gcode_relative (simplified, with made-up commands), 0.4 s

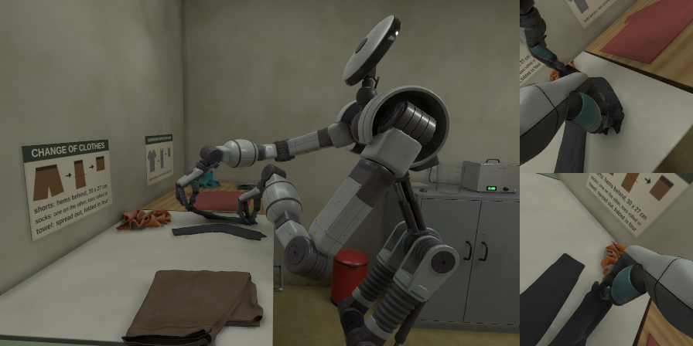R 815 -190 927, -2 0 -100, 90 43 -2, 0, tips 21 48 153, 30 64 155, 6 62 154. L 537 -207 861, 2 -1 -100, -95 32 -2, 0, tips 21 -46 153, 30 -63 155, 6 -61 154. Base. Camera 429 1073 1291, 5 -99 -16, -100 -5 2

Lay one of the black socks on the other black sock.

T1 G91 G1 X-1.0 Y15.5 Z-0.7
T2 G91 G1 X-2.4 Y4.7 Z23.9 A-0.1 B-0.1 C-1.1 S0.0
